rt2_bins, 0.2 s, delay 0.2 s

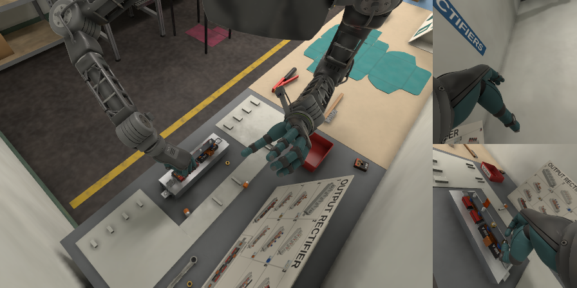R 375 -131 72, 2 0 -100, -11 99 0, 9, tips 14 29 107, 18 62 108, 6 43 74, -10 40 66. L 462 92 396, 77 -62 -15, -50 -44 -75, 96, tips 15 12 123, 21 -106 124, 4 -106 125, -13 -107 122. Base. Camera 745 87 805, -56 -16 -81, -30 95 3

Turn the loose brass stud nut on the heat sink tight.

0 139 127 128 128 128 128 238 126 127 128 128 128 128 128 128 128 128 128 128 128 128 128 128 128 128 0 128 128 128 128 128 128 128 128 128 128 128 128 128 128 128
